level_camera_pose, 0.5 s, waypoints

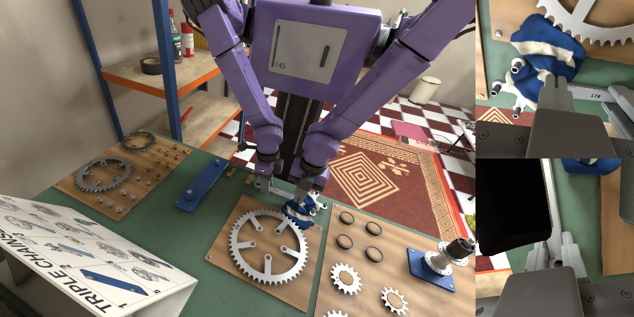R 138 536 487, 14 99 -6, -40 0 -92, 21. L 223 501 419, 0 100 0, -90 0 43, 3. Base. Camera 546, 5 65 75, 100 -8 0
R534634372514599494460500408021 L556625355500600500410500543003 B500500500

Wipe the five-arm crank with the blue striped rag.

R534634372514599494460500409000 L556626356500600499410500543005
